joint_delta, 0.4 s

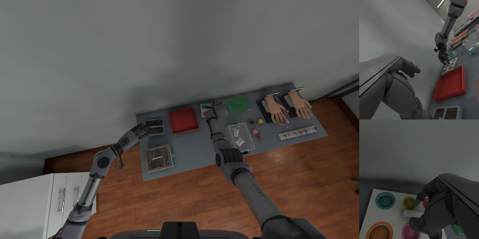R joints 32 -3 34 -25 -32 44, 643 -256 38, 5 9 -99, 91 -41 1, 12, tips 15 28 124, 22 67 125, 5 43 74, -11 40 66, -27 37 60. L joints -25 29 122 81 -37 -65, 384 206 190, 45 -38 -81, -50 65 -58, 96, tips 15 12 123, 26 -105 124, 5 -106 125, -16 -106 122, -40 -102 103. Torso joints 560. Base. Head 0 69. Camera 216 0 898, 36 0 -93, 0 -100 0

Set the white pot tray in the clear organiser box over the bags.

R504501485493510509493t500505500i500496500m500500499r500500500l500500499 Lt500500500i500500500m500500500 B500500500
